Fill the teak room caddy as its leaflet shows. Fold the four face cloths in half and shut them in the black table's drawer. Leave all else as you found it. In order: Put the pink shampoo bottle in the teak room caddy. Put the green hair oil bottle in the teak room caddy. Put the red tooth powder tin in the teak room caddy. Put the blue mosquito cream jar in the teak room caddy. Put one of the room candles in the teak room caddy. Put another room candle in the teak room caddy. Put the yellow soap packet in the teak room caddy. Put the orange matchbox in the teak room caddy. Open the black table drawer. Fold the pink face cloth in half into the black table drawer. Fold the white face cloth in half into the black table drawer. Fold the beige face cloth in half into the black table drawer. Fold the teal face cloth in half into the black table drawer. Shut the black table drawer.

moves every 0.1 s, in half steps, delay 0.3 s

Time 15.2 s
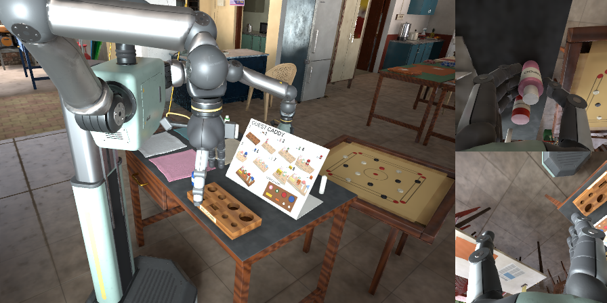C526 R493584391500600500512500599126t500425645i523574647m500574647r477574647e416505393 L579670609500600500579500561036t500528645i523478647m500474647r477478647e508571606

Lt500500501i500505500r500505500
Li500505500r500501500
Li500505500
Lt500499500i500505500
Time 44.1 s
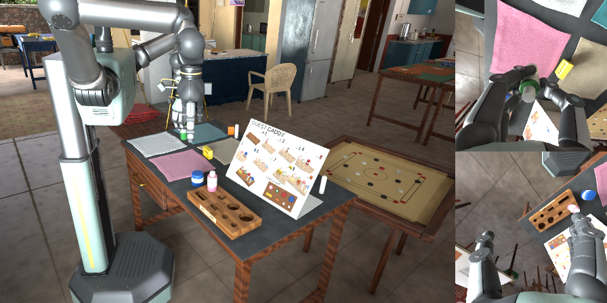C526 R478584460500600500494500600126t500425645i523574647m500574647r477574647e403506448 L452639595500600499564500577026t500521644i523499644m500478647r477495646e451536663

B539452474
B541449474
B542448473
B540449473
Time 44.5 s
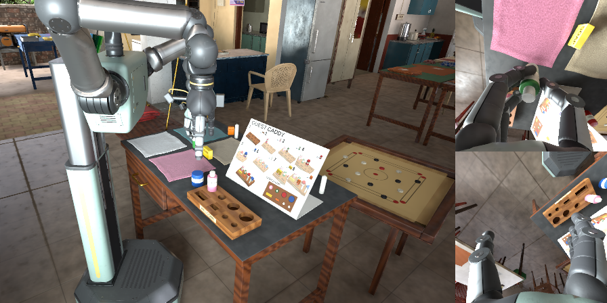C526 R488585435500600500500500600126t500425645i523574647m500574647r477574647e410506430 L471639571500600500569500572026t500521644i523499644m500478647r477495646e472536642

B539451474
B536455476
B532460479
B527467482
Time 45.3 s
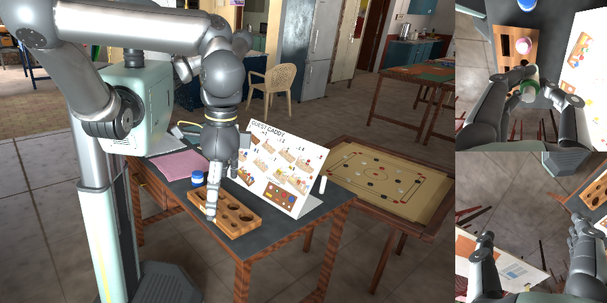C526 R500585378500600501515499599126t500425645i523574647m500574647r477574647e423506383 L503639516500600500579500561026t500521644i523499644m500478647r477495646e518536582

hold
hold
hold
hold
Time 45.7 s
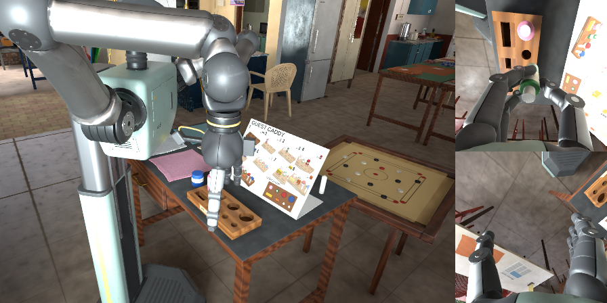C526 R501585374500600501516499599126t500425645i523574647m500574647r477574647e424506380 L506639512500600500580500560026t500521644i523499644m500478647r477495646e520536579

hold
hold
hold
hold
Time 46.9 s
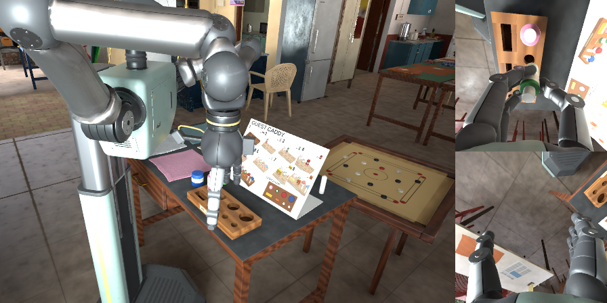C526 R501585375500600500516500599126t500425645i523574647m500574647r477574647e424506380 L502650511500600500580500560026t500521644i523499644m500478647r477495646e525544572

L496534501
L497522503t500492498i500499500m500513496r500500501
L499510502t500493498m500512496r500499500
Lt500494499i500498501m500511497
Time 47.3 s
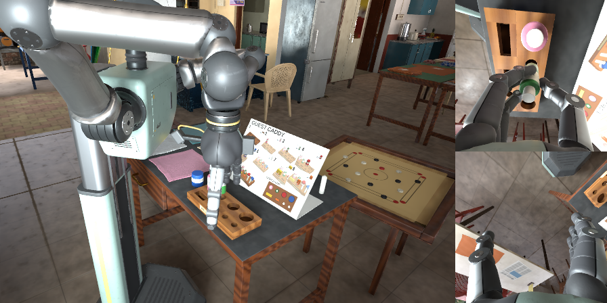C526 R501585375500600500516500599126t500425645i523574647m500574647r477574647e424506380 L501660511500600500580500560026t500521644i523499644m500478647r477495646e528551569

hold
hold
L498500501t500493498m500510497
L499504498
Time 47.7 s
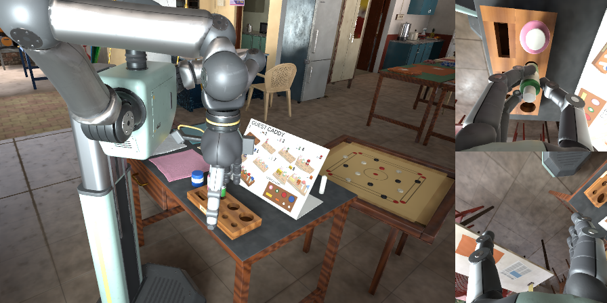C526 R501584375500600500516500599126t500425645i523574647m500574647r477574647e424506380 L501661511500600500580500560026t500522645i523498645m500478647r477495646e528552569

L499506498
L500508500
L499510502
L499510502
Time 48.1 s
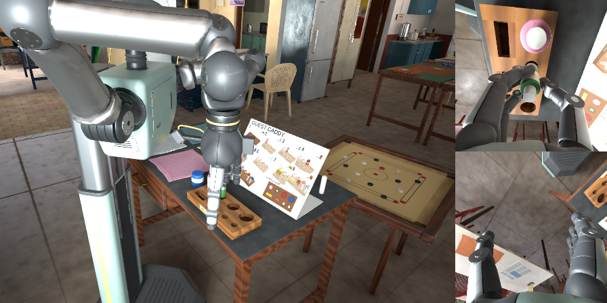C526 R501584375500600500516500599126t500425645i523574647m500574647r477574647e424506380 L501662510500600500580500560026t500522645i523497645m500478647r477495646e528553568

L499510502
L499510502m500511497
L499510502t500491497i500501499m500512496r500501500
L499510502t500490497
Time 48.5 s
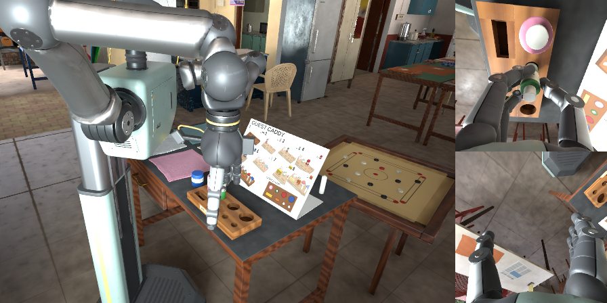C526 R501584375500600500516500599126t500425645i523574647m500574647r477574647e424506380 L501665510500600500580500560026t500522645i523497645m500478647r477495646e529555567

L499510502i500502499m500513496
L497510503t500489497m500514496r500502500
L499510502
L499508502
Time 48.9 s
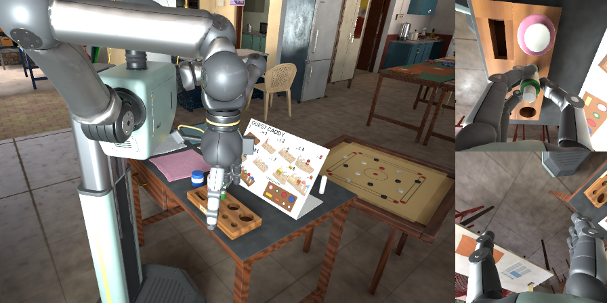C526 R501584375500600500516500599126t500425645i523574647m500574647r477574647e424506380 L501667511500600500580500560026t500522645i523498644m500478647r477495646e529557567

L498508501
L498510501
L499498502
hold
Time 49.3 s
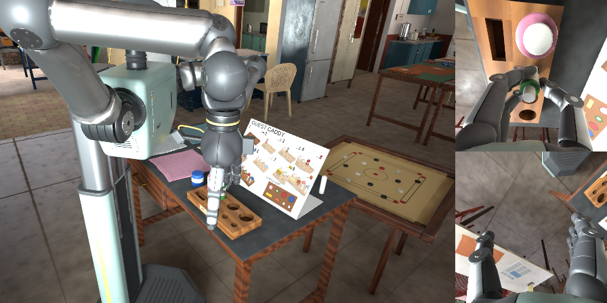C526 R501584375500600500516500599126t500425645i523574647m500574647r477574647e424506380 L501669511500600500580500560026t500521645i523499644m500477647r477495647e529559567

hold
hold
hold
hold
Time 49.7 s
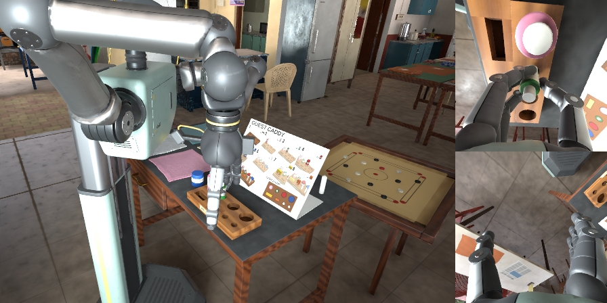C526 R501585375500600500516500599126t500425645i523574647m500574647r477574647e424506380 L501669511500600500580500560026t500521645i523499644m500477647r477495647e529559567

Lt500493498m500511497
Lt500498499m500503499r500501500
Lt500501500m500499500r500499500
Li500499500
Lt500501500i500498500m500499500r500498500
Lr500498500
Lt500503500i500496500m500497500r500496500
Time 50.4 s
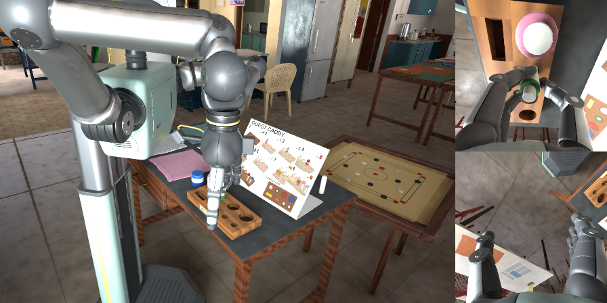C526 R501584375500600500516500599126t500425645i523574647m500574647r477574647e424506380 L501669511500600500580500560029t500523645i523499644m500476647r477495647e529559567

Lt500507500i500488502m500493500r500489500
Lt500509500i500482503m500491500r500486499
Lt500511499i500476502m500490499r500478499
Lt500511500i500480502m500490500r500480500
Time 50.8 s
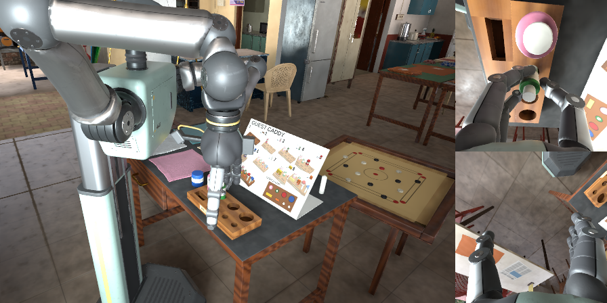C526 R501584375500600500516500599126t500425645i523574647m500574647r477574647e424506380 L501669511500600500580500560033t500524645i523496644m500474647r477492647e529559567

Li500485501m500494500
Lt500504500i500492500m500498500
Lt500501500r500498500
Lt500498500m500502500
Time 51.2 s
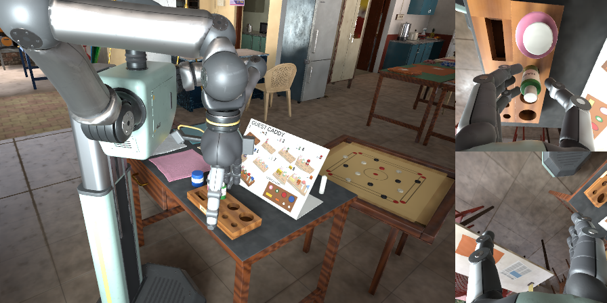C526 R501584375500600500516500599126t500425645i523574647m500574647r477574647e424506380 L501669511500600500580500560053t500535645i523474647m500463647r477472646e529559567

Lm500502500
Lm500503500
Lm500503500
Lm500503500
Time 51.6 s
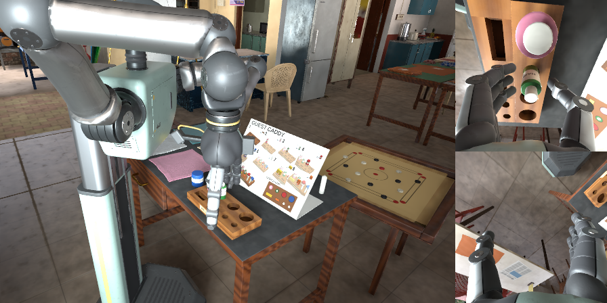C526 R501584375500600500516500599126t500425645i523574647m500574647r477574647e424506380 L501669511500600500580500560058t500538645i523466647m500462647r477466646e529559567

hold
hold
hold
L498474501t500501500i500498500m500499500r500498500
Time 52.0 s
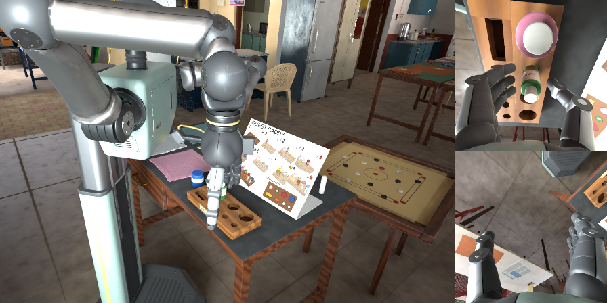C526 R501584375500600500516500599126t500425645i523574647m500574647r477574647e424506380 L501669511500600500580500560054t500536645i523466647m500465647r477466646e529559567

L499448502t500505500i500494500m500495500r500494500
L499430504t500508500i500491500m500492500r500491500
L502422506
L509420512e473436532
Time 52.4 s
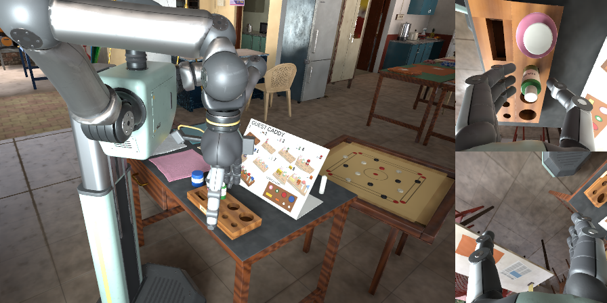C526 R501585375500600500516500599126t500425645i523574647m500574647r477574647e424506380 L501666510500600500580500560054t500537645i523465647m500465647r477465646e529555568

L520426520
L533432531500498500500
L544436542
L552438550
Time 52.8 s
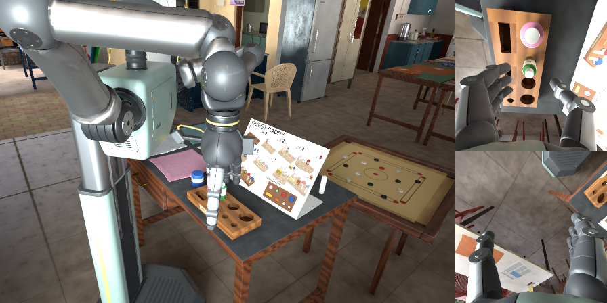C526 R501585375500600500516500599126t500425645i523574647m500574647r477574647e424506380 L503649512500600500580500560068t500544645i523458647m500458647r477458646e523542576

L555440554
L558442557502500499500e455476559
L558442555e451462544
L552440550e455464534
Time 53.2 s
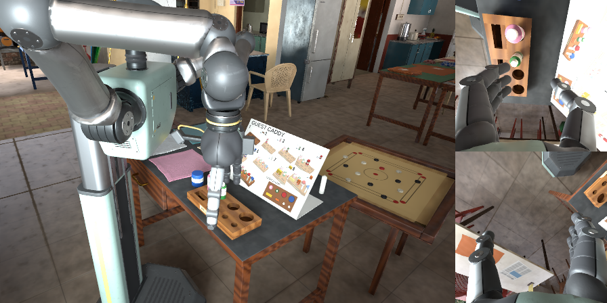C526 R501584375500600500516500599126t500425645i523574647m500574647r477574647e424506380 L512637520500600499579500561068t500544645i523457647m500458647r477457646e516537588

L550440549e457466526
L550438551e458464519
L550436551e464472513
L550442551e469472508
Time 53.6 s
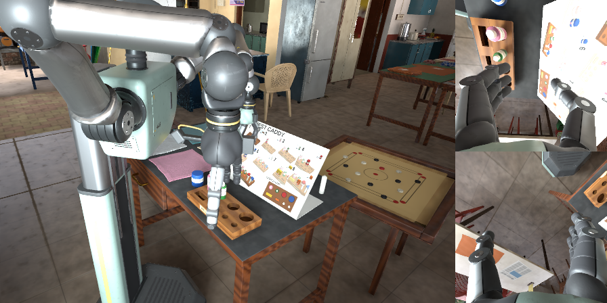C526 R501584375500600500516500599126t500425645i523574647m500574647r477574647e424506380 L526623532500600500579500561068t500544645i523457647m500458647r477457646e503529602

L553452552e475470498
L555468554e486482495
L560482555
L564494554
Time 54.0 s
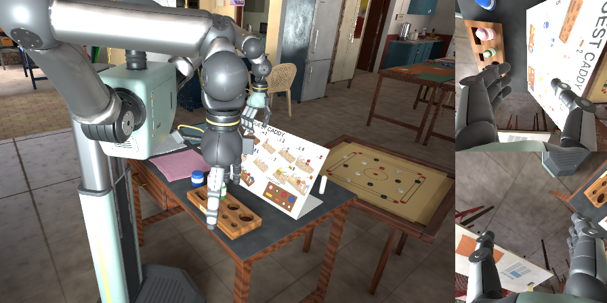C526 R501584375500600500516500599126t500425645i523574647m500574647r477574647e424506380 L537610543500600500579500561068t500544645i523457647m500458647r477457646e496523605

L568500557
L571500558
L572498556
L569498552e525496469
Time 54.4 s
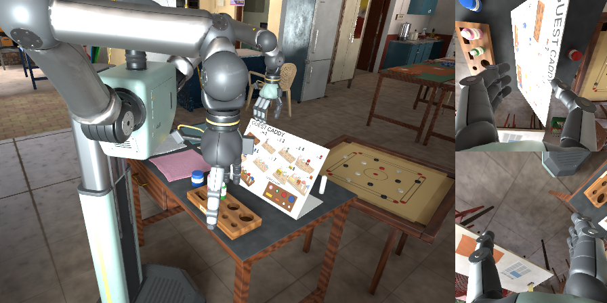C526 R501584375500600500516500599126t500425645i523574647m500574647r477574647e424506380 L549606554500600500579500561068t500544645i523457647m500458647r477457646e495523605

L567500551
L565508549
L562518548e540526473
L562536546
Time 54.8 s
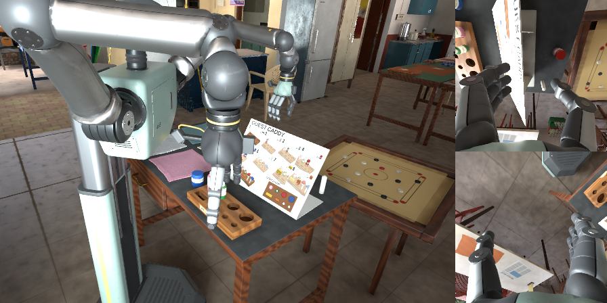C526 R501584375500600500516500599126t500425645i523574647m500574647r477574647e424506380 L566607566500600499579501561068t500544645i523457647m500458647r477457646e500523600

L560556546
L554570540502500499500
L543576532e544560480
L528578522e534564495
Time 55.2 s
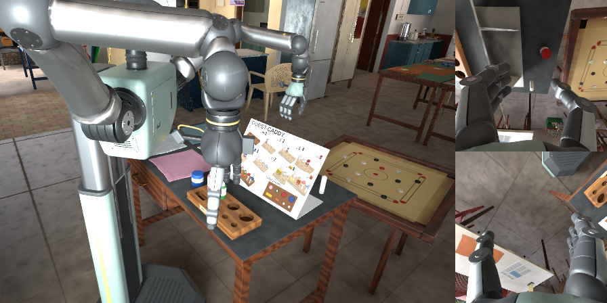C526 R501584375500600500516500599126t500425645i523574647m500574647r477574647e424506380 L580611576500600500579500561068t500544645i523457647m500458647r477457646e508528594

L516578514e524564504
L509580510e519560503
L506580507e517556502
L505580503e515560502
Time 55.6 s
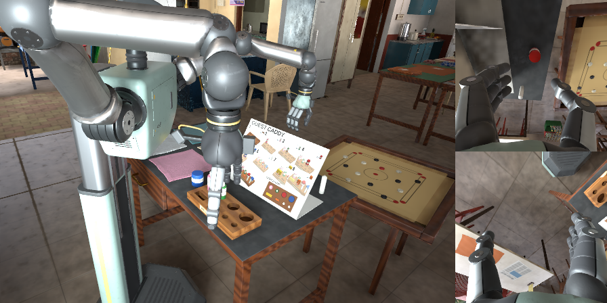C526 R501584375500600500516500599126t500425645i523574647m500574647r477574647e424506380 L591630583499600500579500561068t500544645i523457647m500458647r477457646e518543591

L501572502e513556501
L499558502
L500540500
L498522499
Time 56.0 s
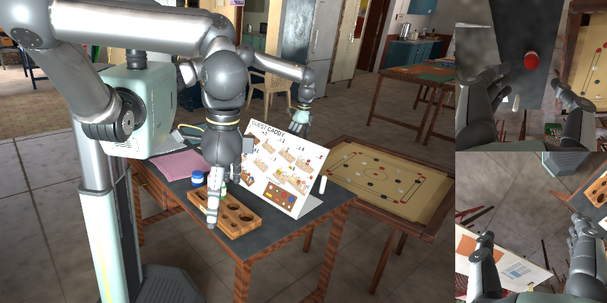C526 R501584375500600500516500599126t500425645i523574647m500574647r477574647e424506380 L592646584500600500579500561068t500544645i523457647m500458647r477457646e520552592

hold
hold
hold
hold
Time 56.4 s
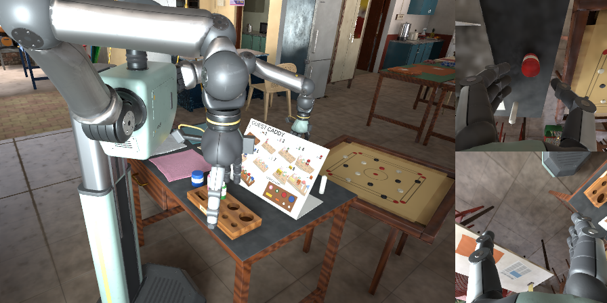C526 R501584375500600500516500599126t500425645i523574647m500574647r477574647e424506380 L593655585500600500579500561068t500544645i523457647m500458647r477457646e522559592

hold
hold
L496496499
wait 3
L498516501
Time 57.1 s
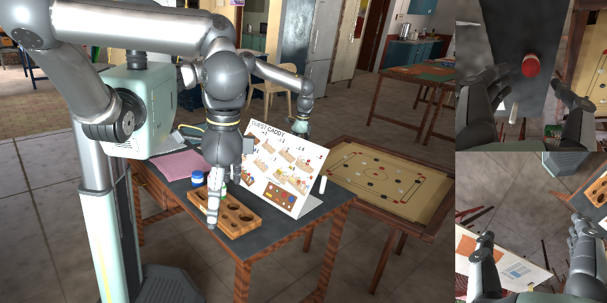C526 R501584375500600500516500599126t500425645i523574647m500574647r477574647e424506380 L592655584500600500579500561068t500544645i523457647m500458647r477457646e521559592

L498534501e507534496
L498548501e509540494
L498556501
L498554501
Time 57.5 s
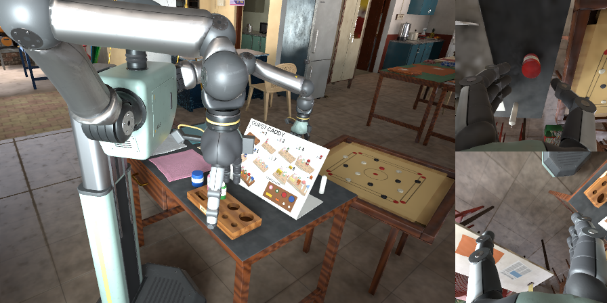C526 R501584375500600500516500599126t500425645i523574647m500574647r477574647e424506380 L592658584500600500579500561068t500544645i523457647m500458647r477457646e522559592

L496548501e506544490
L496538501
L496528501
hold
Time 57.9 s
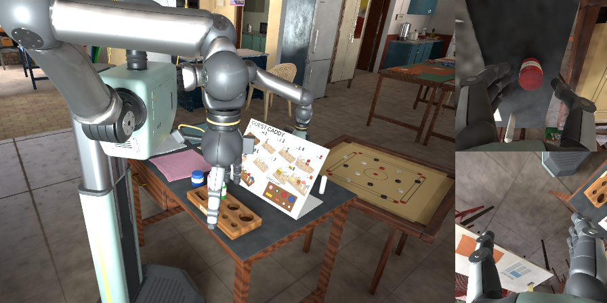C526 R501584375500600500516500599126t500425645i523574647m500574647r477574647e424506380 L593671584500600500579500561068t500544645i523457647m500458647r477457646e523570590

L498502499
L498498501
hold
Lt500499500i500502500m500501500r500502500
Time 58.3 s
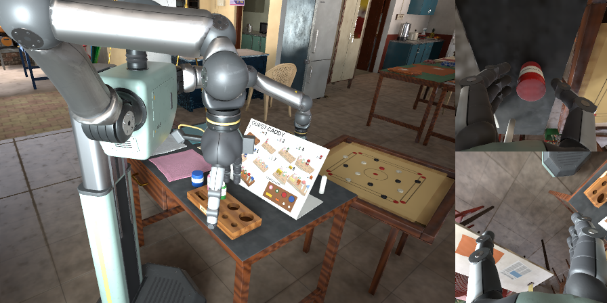C526 R501584375500600500516500599126t500425645i523574647m500574647r477574647e424506380 L593675584500600500579500561068t500544645i523457647m500458647r477457646e523573590

Lt500495500i500505500m500505500r500505500
hold
Lt500495500i500505500m500505500r500505500
Lt500495500i500505500m500505500r500505500
Lt500495500i500505500m500505500r500505500
Lt500495500i500505500m500505500r500505500
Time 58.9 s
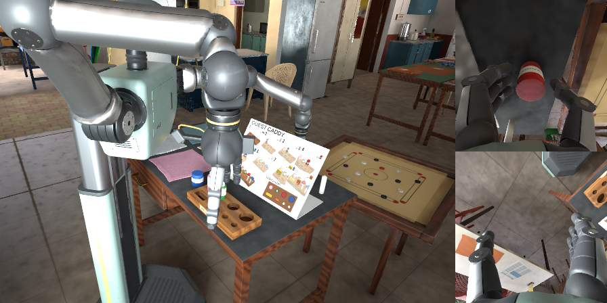C526 R501584375500600500516500599126t500425645i523574647m500574647r477574647e424506380 L593675584500600500579500561061t500541645i523461647m500462647r477461646e523573590

Lt500495500i500505500m500505500r500505500
Lt500495500i500505500m500506500r500505500
Lt500494500i500505500m500506500r500505500
Lt500494500i500505500m500506500r500505500
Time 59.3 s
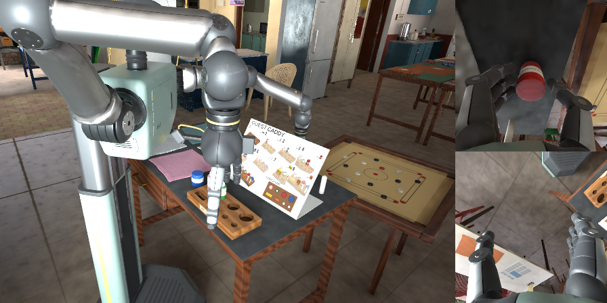C526 R501584375500600500516500599126t500425645i523574647m500574647r477574647e424506380 L593675584500600500579500561050t500536645i523467647m500467647r477467647e523573590

Lt500499499i500505500m500501499r500505500
Li500505500r500505500
Li500505500r500505500
Li500505500r500505500
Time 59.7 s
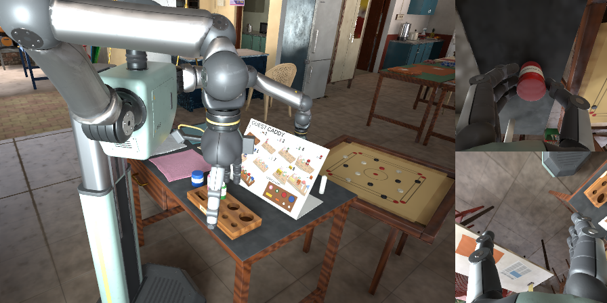C526 R501584375500600500516500599126t500425645i523574647m500574647r477574647e424506380 L593675584500600500579500561043t500532646i523472647m500471647r477472647e523573590

Li500505500m500501500r500505500
Lt500500501i500505500r500505500
Li500505500r500499500
Li500505500r500499500
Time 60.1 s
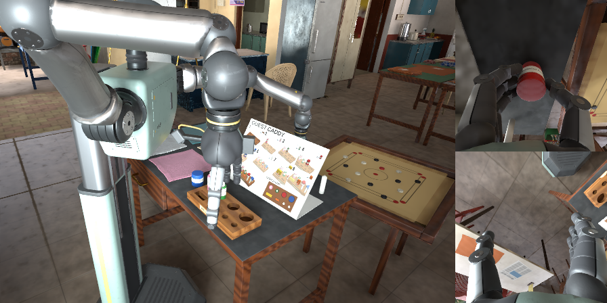C526 R501584375500600500516500599126t500425645i523574647m500574647r477574647e424506380 L593675584500600500579500561044t500532645i523478647m500470647r477478647e523573590

Lt500499500i500505500
Li500505500
Lt500495498i500501499m500502499r500503499
Lt500491498i500502499m500504500r500504499
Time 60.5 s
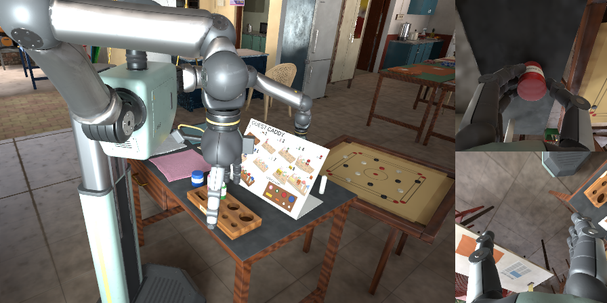C526 R501584375500600500516500599126t500425645i523574647m500574647r477574647e424506380 L593675584500600500579500561045t500533646i523483647m500470647r477478647e523573590

Lt500489497i500503498m500505499r500506498
Li500504498
Li500505498m500506499
Lt500491498
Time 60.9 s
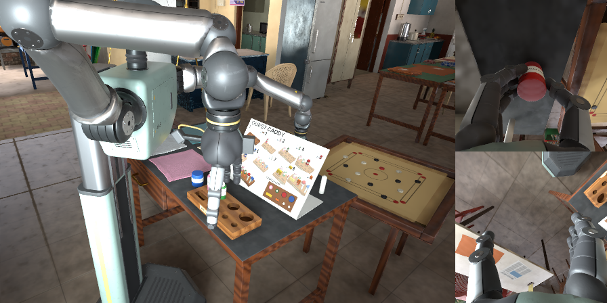C526 R501584375500600500516500599126t500425645i523574647m500574647r477574647e424506380 L593675584500600500579500561043t500532645i523485647m500471646r477479647e523573590

Li500504499
hold
L498494499
L498476499
L498452501
L496430501
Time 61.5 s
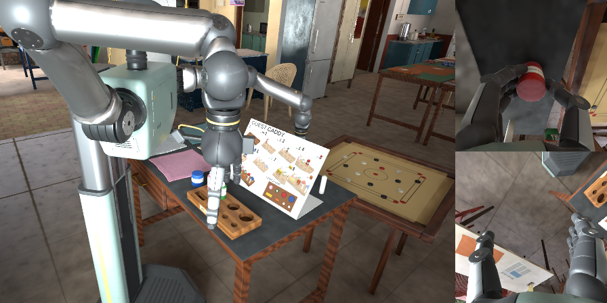C526 R501584375500600500516500599126t500425645i523574647m500574647r477574647e424506380 L593675584500600500579500561042t500531645i523486646m500471647r477479646e523573590

L496416499
L495408497t500489498r500506499
L495408497t500488497i500506498m500507498r500507498
L493410496t500487497m500508498
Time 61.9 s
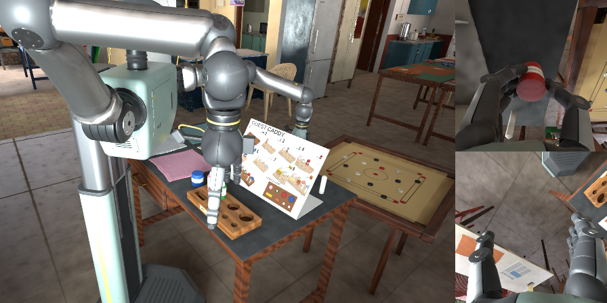C526 R501584375500600500516500599126t500425645i523574647m500574647r477574647e424506380 L593664584500600500579500561042t500531645i523486646m500471647r477479646e522568592

L490410494
L487410491e488444495
L484410488r500507498e487438491
L481412484e488440487
